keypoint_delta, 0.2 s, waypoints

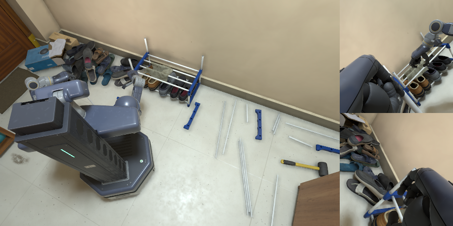R -360 1211 963, -17 94 30, -44 -34 83, 18, tips 17 23 107, 17 70 108, 6 43 74, -10 41 66, -21 39 60. L -664 1006 782, 41 89 20, -70 45 -56, 0, tips 21 -42 81, 19 -42 122, 6 -44 75, -10 -40 67, -22 -38 60. Base. Camera 1586, -5 88 48, 100 5 0

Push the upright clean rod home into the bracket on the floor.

R500501501502502495498499502t500501500i500500500m500500499r500500499l500500500 L500513500498501496499501496t500499499i500504498m500500500r500501500l500500501
